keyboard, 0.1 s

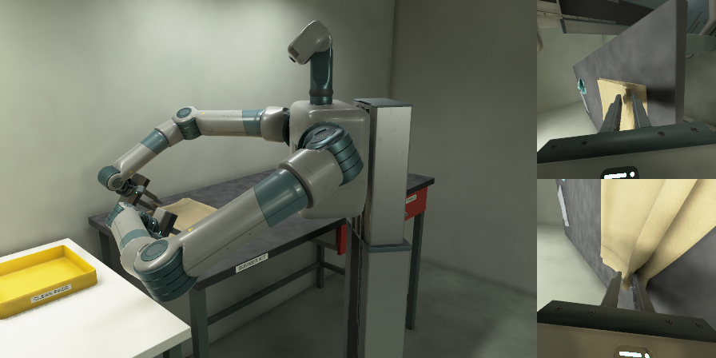R -445 541 1582, 37 62 69, -45 77 -45, 24. L -236 541 1197, 58 57 58, -41 82 -40, 22. Base. Camera 1432, 0 27 96, 100 2 0

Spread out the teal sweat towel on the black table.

R> a5 s5 k1 j1 L> a5 s5
